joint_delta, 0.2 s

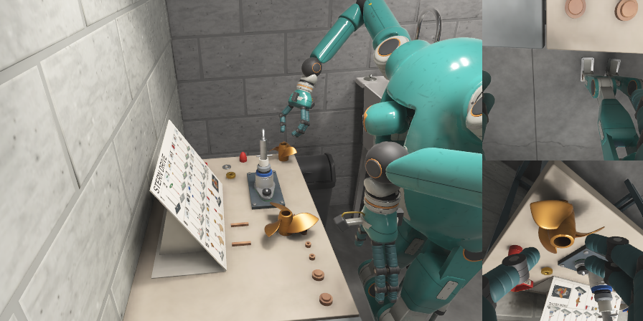R joints 63 120 -87 133 106 -22 -118, 324 -377 905, 38 34 -86, -67 75 -1, 42, tips 0 -30 146, 12 29 147, -12 29 146. L joints 53 97 -52 143 -94 75 -27, 276 307 907, 0 0 -100, 0 -100 0, 126, tips 0 75 145, 12 -74 147, -12 -74 147. Torso joints 472. Base. Camera 535 842 1453, -2 -88 -47, -100 5 -5

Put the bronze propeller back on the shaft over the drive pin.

R491478503492470507525491t500507498i500495499m500496499 L500499500500500501500500 B500500500
